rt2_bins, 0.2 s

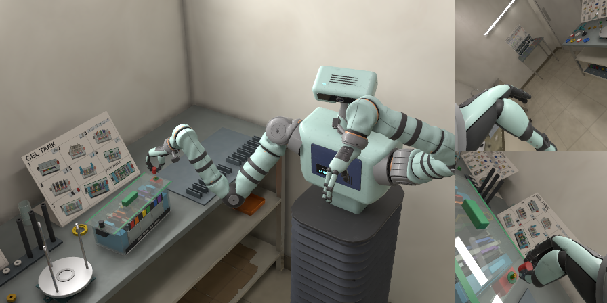R 342 -624 1030, 7 -19 -98, 36 -91 21, 10, tips 13 27 104, 18 50 105, 3 49 105. L 454 188 1352, 0 0 -100, -100 0 0, 81, tips 13 10 103, 18 -89 104, 3 -90 105. Base. Camera 1498 713 2203, -64 -54 -54, -62 78 -4

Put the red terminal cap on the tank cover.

0 127 128 124 128 128 128 255 128 128 128 128 128 128 128 128 128 128 128 128 128 128 128 0 128 128 128 128 128 128 128 128 128 128 128 128
